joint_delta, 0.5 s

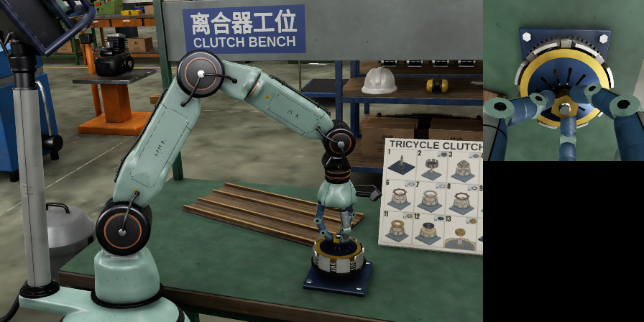R joints 62 22 100 11 54 140, 220 -430 117, 0 1 -100, -88 47 0, 21, tips 0 -18 146, 20 5 146, -11 13 146. Torso joints 205. Base. Camera -990 -679 772, 87 35 -34, 35 -93 -7

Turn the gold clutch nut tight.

R502500498498501531496t500499500i501501500m499501500 B500500500
